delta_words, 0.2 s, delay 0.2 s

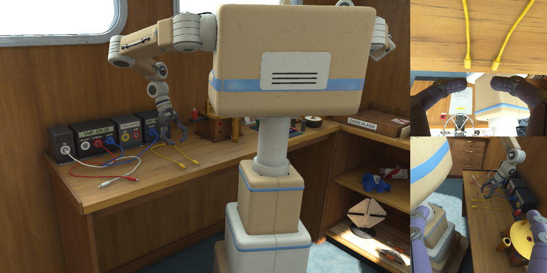R 313 111 1329, -82 44 -36, -44 -11 89, 126, tips 0 -74 146, 0 74 147. L -100 483 1205, 36 86 -36, 71 0 71, 27, tips 0 22 130, 0 -22 131. Base. Camera 562, 1 35 94, 100 -2 0

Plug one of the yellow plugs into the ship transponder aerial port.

R right 0 L right 9 down 30 near 41 cw 8 close 1t500500500i500500500
